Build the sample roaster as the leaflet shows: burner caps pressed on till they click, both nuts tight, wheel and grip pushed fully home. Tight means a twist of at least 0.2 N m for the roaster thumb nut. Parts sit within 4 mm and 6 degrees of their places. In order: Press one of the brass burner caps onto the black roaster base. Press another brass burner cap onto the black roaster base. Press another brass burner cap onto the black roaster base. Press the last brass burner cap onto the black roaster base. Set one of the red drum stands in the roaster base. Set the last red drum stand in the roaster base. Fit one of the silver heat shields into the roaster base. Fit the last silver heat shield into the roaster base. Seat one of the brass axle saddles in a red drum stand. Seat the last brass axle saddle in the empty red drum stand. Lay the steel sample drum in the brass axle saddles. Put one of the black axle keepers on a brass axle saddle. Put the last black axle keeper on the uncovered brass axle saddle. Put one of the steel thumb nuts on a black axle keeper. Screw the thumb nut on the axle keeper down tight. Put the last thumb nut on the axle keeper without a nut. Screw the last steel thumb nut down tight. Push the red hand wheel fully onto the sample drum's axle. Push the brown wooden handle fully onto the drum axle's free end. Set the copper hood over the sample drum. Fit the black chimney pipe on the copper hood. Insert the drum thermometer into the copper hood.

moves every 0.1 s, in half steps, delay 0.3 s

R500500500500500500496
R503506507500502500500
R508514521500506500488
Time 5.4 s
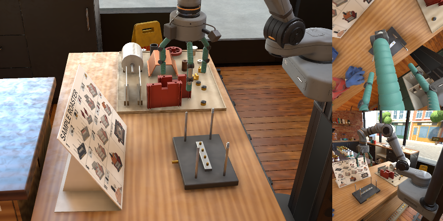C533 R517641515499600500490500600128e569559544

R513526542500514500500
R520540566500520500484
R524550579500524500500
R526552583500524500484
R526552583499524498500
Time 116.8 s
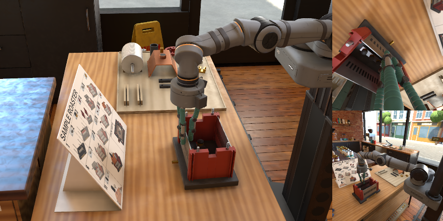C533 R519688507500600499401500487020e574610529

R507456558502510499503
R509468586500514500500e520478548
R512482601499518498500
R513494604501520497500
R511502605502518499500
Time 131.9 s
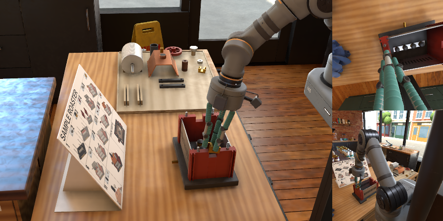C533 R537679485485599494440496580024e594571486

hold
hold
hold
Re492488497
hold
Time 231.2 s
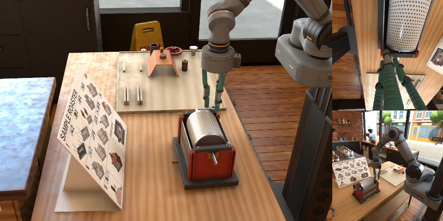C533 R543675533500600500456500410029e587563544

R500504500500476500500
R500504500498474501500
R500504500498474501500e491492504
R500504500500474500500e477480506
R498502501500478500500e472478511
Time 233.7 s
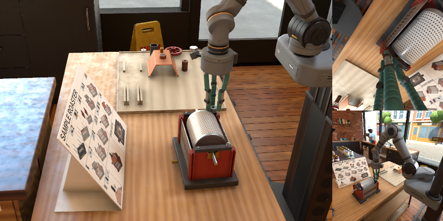C533 R544676533501600500501500400024e581560546

R498500501503612501500
R498500501501616502500
R497500499500616500500
R497500499502616499500
R497500499502616499500
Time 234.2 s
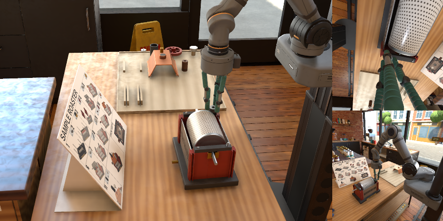C533 R544676533500600500438500422024e583560545

R497500499501616502500e514510496
R497500499501616502500
R497500499503616501500
R497500499502616499500
R497500499500614500500
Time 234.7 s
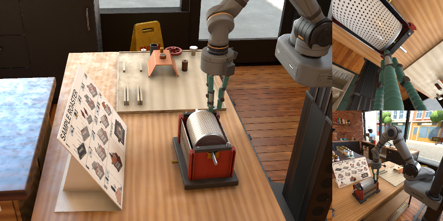C533 R544676533500600500402500521024e584562545

R497500499501616502500
R497500499503616501500
R497500499503616501500
R497500499501616502500e510512498
R497500499501614502500
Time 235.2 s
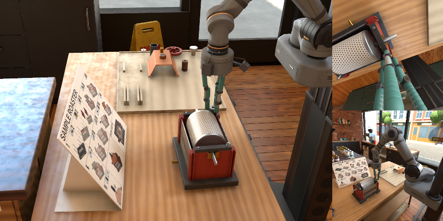C533 R544676533501600500476500597024e586564544

R497500499501616502500
R497500499501616502500
R497500499503616501500
R497500499502616499500
R497500499501616502500
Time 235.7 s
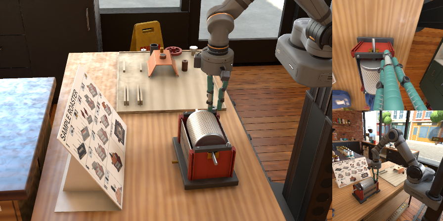C533 R544676533501600500569500572024e587565544

R497500499501616502500
R497500499502616499500e506510499
R497500499502616499500
R497500499503610501500
R497500499503580501500
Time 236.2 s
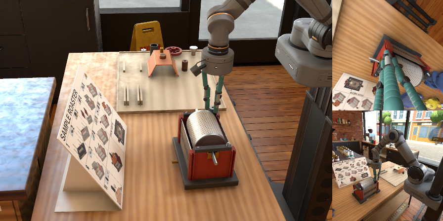C533 R544676533500600500591499459024e589567544

R497500499500544500500
R497500499500528500500
R497500499500524500500
R497500499500524500500
R497500499500524500500
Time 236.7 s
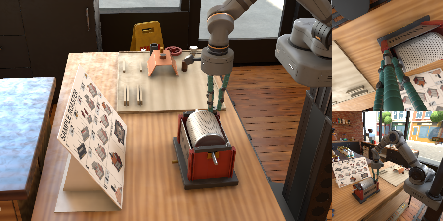C533 R544676533500600500539500408024e589568544

R497500499500524500500
R497500499500524500500e504510500
R496500497502524499500
R497500499501518502500
Re529544504
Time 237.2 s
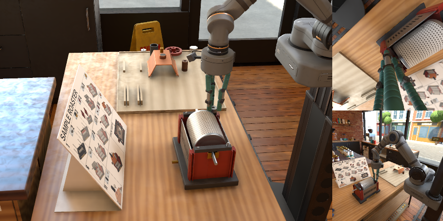C533 R544676533500600500516500401024e590569544

Re518532505
Re514526502
Re512526503
Re512526501
Re512526501
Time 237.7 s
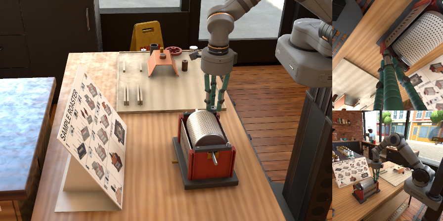C533 R544676533500600500506500400024e592572544

R497500499500500500510
R497500499500500500505
hold
hold
R502498499500472500500
R500494500500426500500
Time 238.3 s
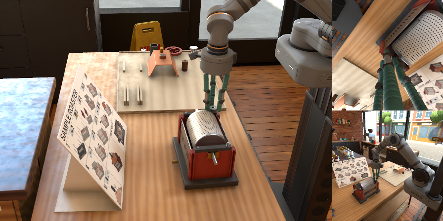C533 R543676533500600500505500400029e592572544

R500492500500394500500
R500494500498384501500
R500496500498384501500e503496501
R500498500498384501500
R500498500500384500500
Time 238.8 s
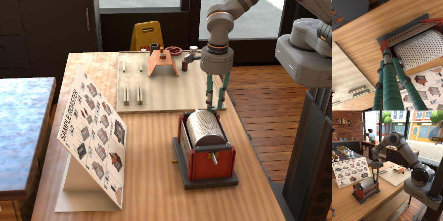C533 R543675533500600500561500421029e591570544

R498500501500384500500
R498500501498384501500
R500500500497386499500
R502500499497386499500e501500502
R500500500500384500500
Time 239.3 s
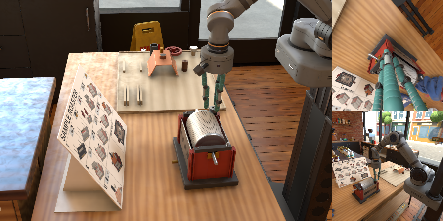C533 R543675533500600500598500520029e591568544

R501500502500384500500
R500500500498384501500
R500502500497384499500
R500500500499384498500
R500500500500386500500
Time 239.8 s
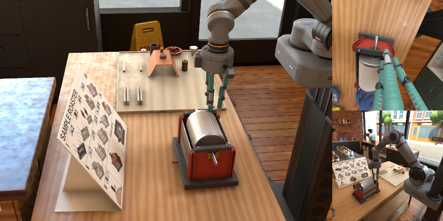C533 R543675533500600500526500597029e590567544

R500500500498384501500
R500500500497384499500e496498502
R500500500500384500500
R500500500500384500500
R500500500500384500500
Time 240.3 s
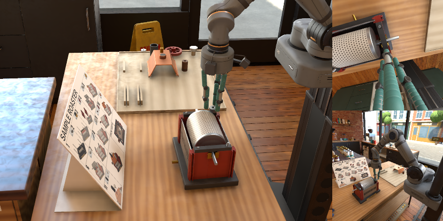C533 R543675533500600500425500566029e588565544

R498500501497386499500
R501500502497384499500e495500503
R500500500498384501500
R502500499500384500500
R500500500500404500500
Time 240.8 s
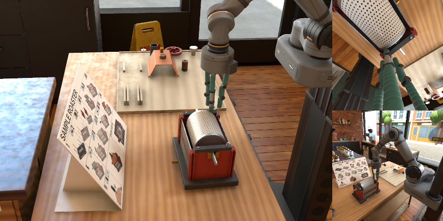C533 R543675533500600500407500462029e587564545

R498502501500442500500
R500504500500468500500
R502504499500474500500
R500504500498474501500
R498502501498474501500
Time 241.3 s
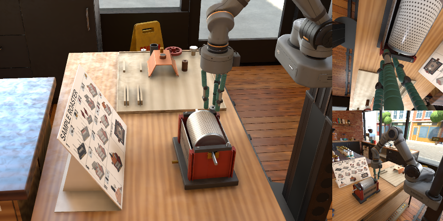C533 R543675533500600500465500406029e586563544

R500502500500474500500
R500504500500474500500e487494501
R500504500500474500500e476482509
R498502501500484500500
R499500503499494498500
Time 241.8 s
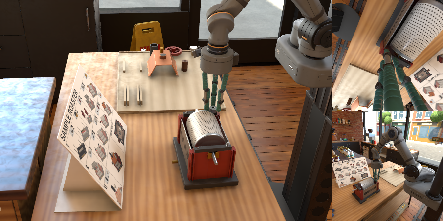C533 R543676533500600500491500400029e584562545

hold
hold
hold
hold
hold
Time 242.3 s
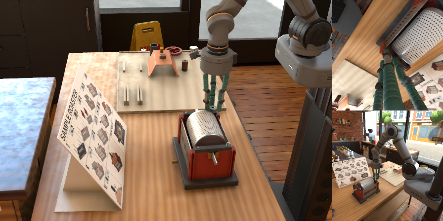C533 R543676533500600500501500400029e582560546

R502500499
hold
hold
R500500500500500500486
hold
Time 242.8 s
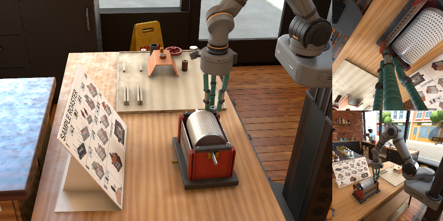C533 R543676533500600500501500400029e582560546

hold
hold
R498500501500502500500
R497500499500534500500
R497500499501580502500
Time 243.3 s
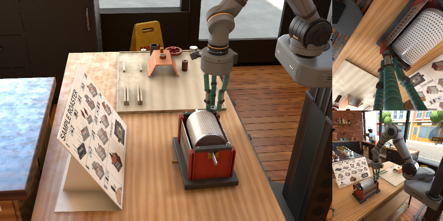C533 R544676533501600500501500400024e582560546

R499502498503606501500
R497502499502614499500
R497502499500614500500
R497502499500614500500
R499502498500614500500
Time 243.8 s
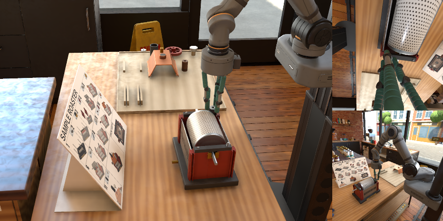C533 R544676533500600500443501418024e583561545

R499502498502612499500
R499500498502614499500
R499500498502614499500
R499500498501614502500
R499502498501612502500
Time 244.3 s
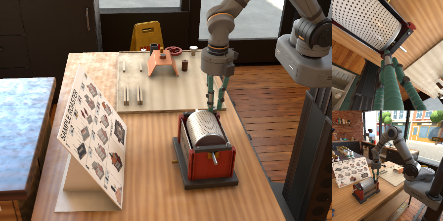C533 R544676533501600500403501524024e584562545

R499502498500612500500
R499500498500614500500e510512498
R499502498502614499500
R499502498503614501500
R499502498501614502500
